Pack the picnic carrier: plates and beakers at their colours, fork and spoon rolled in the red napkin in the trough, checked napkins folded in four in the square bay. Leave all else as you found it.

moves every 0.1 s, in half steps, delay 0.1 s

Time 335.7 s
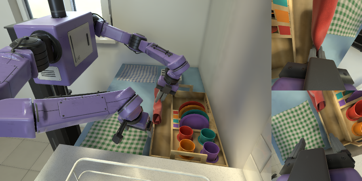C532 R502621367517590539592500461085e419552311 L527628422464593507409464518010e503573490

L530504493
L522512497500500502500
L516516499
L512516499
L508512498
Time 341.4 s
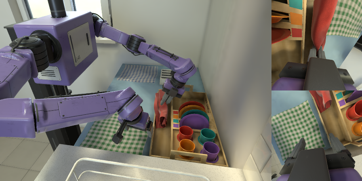C532 R502621367517590539592500461085e419552311 L533631421463593507409462517010e501572481

L508506498498500490500
L514514499497500484500
L516518497495500478500
L516522497493500476500
L512522497493500474500
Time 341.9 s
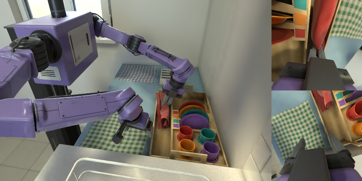C532 R502621367517590539592500461085e419552311 L536633420472596505406472518010e501573484

L506522498495500478500
L502520500497500482500
L498520500497500484500e497520524
L496520502497500486500
L496518502497500488500
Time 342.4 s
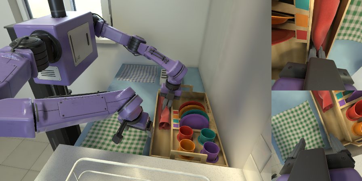C532 R502621367517590539592500461085e419552311 L536639420487599502403487519010e501577491

L498512502498500492500
L498508500
L500504500500500498500
hold
hold
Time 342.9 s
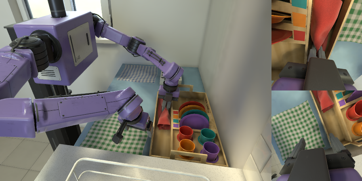C532 R502622367517590539592500461085e419552311 L536640420491600502402491519010e501578493

hold
hold
hold
hold
hold
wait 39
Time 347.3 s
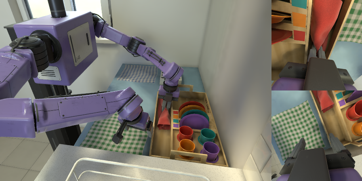C532 R502621367517590539592500461085e419552311 L536640420491600502402491519010e501578493

hold
hold
hold
hold
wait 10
L498500500498500496500
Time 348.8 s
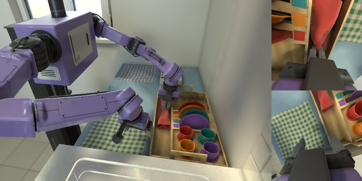C532 R502621367517590539592500461085e419552311 L536640420491600502402491519010e501578493

L496502500498500494500
L494504502498500492500
L496504502498500492500
L496502502
hold
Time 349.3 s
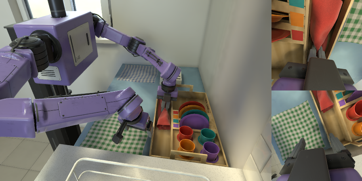C532 R502621367517590539592500461085e419552311 L535641420496600500402496519010e501579495

L500500502500500498500
L500500500
hold
hold
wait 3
L500500500500500500515
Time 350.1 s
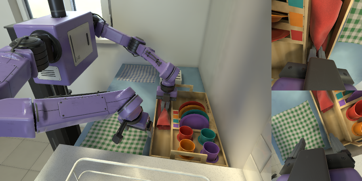C532 R502621367517590539592500461085e419552311 L535641420497600501402497519010e501579495

hold
hold
hold
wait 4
L500492502
L500484502
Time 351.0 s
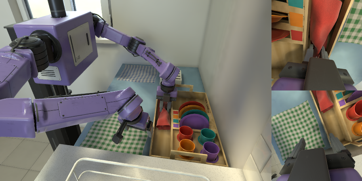C532 R502621367517590539592500461085e419552311 L535641420497600501402497519025e501579495

L500470502500500498500e504494506
L500462500
L500454500498500496500
L500452500
L498452500500500496500
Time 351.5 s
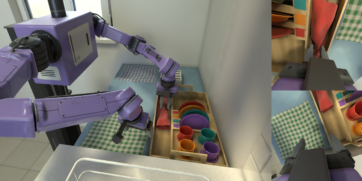C532 R502621367517590539592500461085e419552311 L535634420498600500402498519025e502577497

L498450500
L492442500500500498500e510476508
L488432499500500498497e510474508
L484426501500500500500e510472510
L482426501
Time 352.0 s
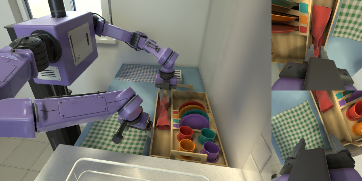C532 R502622367517590539592500461085e419552311 L534623420500600500402500519022e504572499

L484436501
L486448499
L492468500
hold
hold
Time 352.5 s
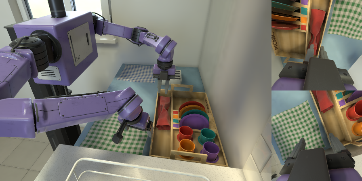C532 R502621367517590539592500461085e419552311 L531612420500600500402500519022e506566500

hold
hold
R500494500 L500496500
R500482500e500482500 L500482500e498488500
R500462500e500464500 L500464500e498468500
R500446500e500446500 L498446500e500450502
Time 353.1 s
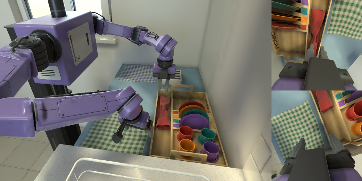C532 R502620367517590539592500461085e419552311 L531610420500600500402500519022e506565500

R498440500e500446500 L498440502e502442502
R498442502e500450500 L498442502e502446502
R500456500e502456500 L500456502e500456502
Re504468500 Le498472500
hold
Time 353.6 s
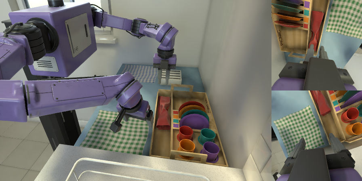C532 R502609367517590539592500461085e419541311 L531599420500600500402500519022e507554500

R500498500 L502498500
hold
hold
hold
R490504500496498502494 L484508499
R480512499490496504500 L466518496
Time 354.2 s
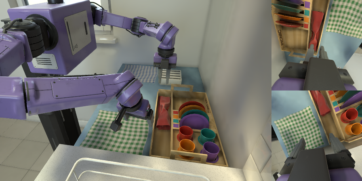C532 R502609367517590539592500461084e419539311 L531598420500600500402500519022e506553500

R464522498484492505493 L438534495e493524512
R452528498480490507500 L418544492e492530510
R442532495476488507493 L406552491e490536510
R440534495476488509500 L402554491e490534506
R440534493474488509493 L402556491e488536501
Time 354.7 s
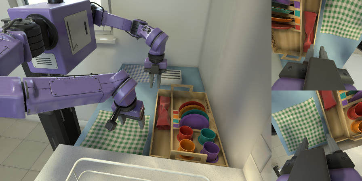C532 R495613367512595530594499466065e418539311 L520605419500600500402500519022e505557501

R442534493474488509500 L402556491
R442536493474488509493 L400558489
R442536495474486509500 L400558491e485536489
R444536495474486509493 L402558489e483540487
R448540495474486507500 L408562492e479544487
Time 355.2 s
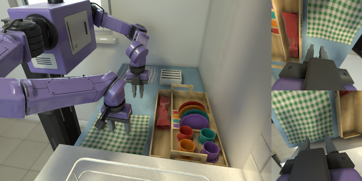C532 R483620365504599513597499475051e416540311 L500617417500600500402500519022e503563501

R454550496480490505493 L422566492e479542487
R460560496488494503500 L440570495e476542491
R468568498494498504493 L458574496e476542495
R476570499 L472574499e476540499
R484564501500500500492 L482566499
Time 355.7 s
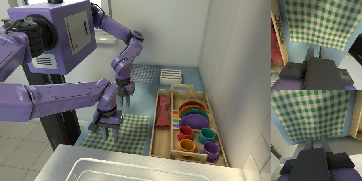C532 R474631364500600500598500481030e418542311 L485631415500600500402500519022e498572498

R490550502 L488552501
R494532500 L492532500
hold
hold
hold
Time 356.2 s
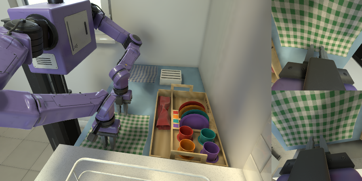C532 R472640364500600500598500481022e420545311 L482640415500600500402500519022e495577497

hold
R500506500 L500504500
R500512500 L502512500
R500520502 L502520500
R500522502 L502524500
R500520502 L500520500e490512504
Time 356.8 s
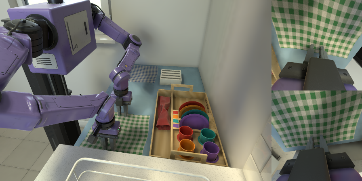C532 R472643364500600500598500481022e421545312 L482643415500600500402500519022e495577497

R500514500 L500514500
R500508500
R500504500 L500504500
hold
R500502500500500500497 L500502500500500500497
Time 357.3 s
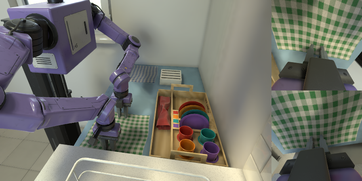C532 R472645364500600500598500481022e423546312 L482645415500600500402500519022e494579497

hold
hold
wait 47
R500502500500500500495 L500502500498500500494
hold
hold
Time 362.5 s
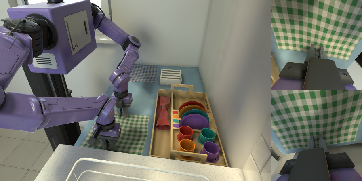C532 R472645364500600500598500481014e423546312 L482645415500600500402500519013e494579497

hold
hold
R500502500500500500495 L500502502500498500496
hold
L500502500500500500497
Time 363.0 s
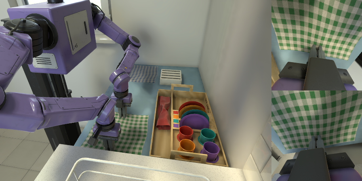C532 R472645364500600500598500481008e423546312 L482645415500600499402500519009e494579498

hold
R500502500500500500497 L500502500
hold
L500502500500500500497
hold
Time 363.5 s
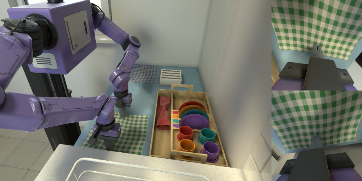C532 R472645364500600500598500481000e423546312 L482645415500600499402501519000e494579498

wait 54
R500494500500500500507 L502494500500500500510
R500488500500500500524 L502488500500500500524
R500488500 L500488500
R500490500500500500520 L500492500500500500520
R500496500
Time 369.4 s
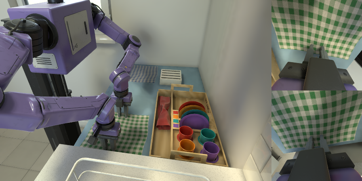C532 R472644364500600500598500481024e422546312 L482644415500600500402501519024e494578498

R500500500500500500503 L500500500500500500503
R500504500 L500504500
R500508500 L500508500
R500512500 L500512500
R500512500 L500512500
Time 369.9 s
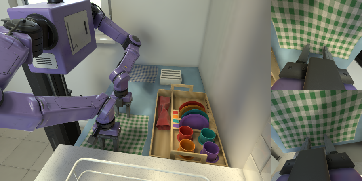C532 R472644364500600500598500481047e422546312 L482644415501600500402501519047e494578498

hold
hold
hold
hold
R500504500500498500493 L498504502500500500493
hold
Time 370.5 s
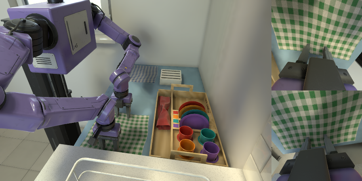C532 R472645364500600500598500481047e423546312 L482645415500600500402500519047e494578497

L500504500500500500497
R500504500500500500497 L500504500500500500490
Re496506500
L502504500500500500510
hold
